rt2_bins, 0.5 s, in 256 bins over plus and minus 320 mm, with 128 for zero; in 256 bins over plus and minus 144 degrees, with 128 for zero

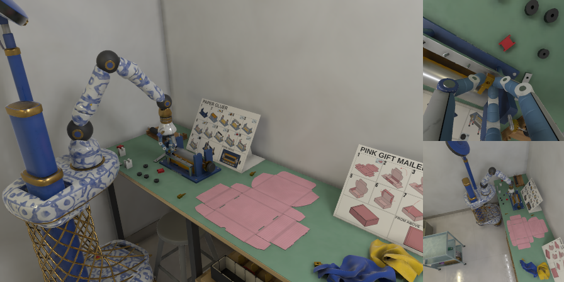R 380 -231 107, -1 1 -100, 25 97 1, 9, tips 0 -23 146, 6 3 147, -6 3 147. Base. Camera -867 -1330 915, 75 50 -43, 53 -84 -6

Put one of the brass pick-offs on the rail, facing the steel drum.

0 128 127 125 128 127 128 255 128 128 128 128 128 128 128 128 128 128 128 128
